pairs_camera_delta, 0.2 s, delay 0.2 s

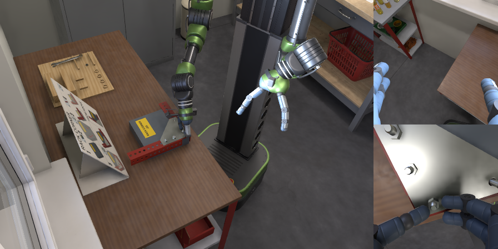R -10 30 1543, -5 66 75, -25 -74 63, 15, tips 0 -16 129, 12 16 131, -12 15 130. L 236 -20 1103, -30 94 17, -85 -34 40, 126, tips 0 75 145, 12 -74 147, -12 -74 147. Base. Camera 1229, 4 -67 -74

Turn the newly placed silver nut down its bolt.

R: position x=-4 y=-2 z=+1 rotation rx=+2.1 ry=-39.9 rz=-44.9 grip=+1 thumb thumb_x=+0 thumb_y=+0 thumb_z=+0 index index_x=+0 index_y=+0 index_z=+0 middle middle_x=+0 middle_y=+0 middle_z=-1 | L: position x=+0 y=+0 z=+0 | base forward=+0 left=+0 turn_left=+0.0
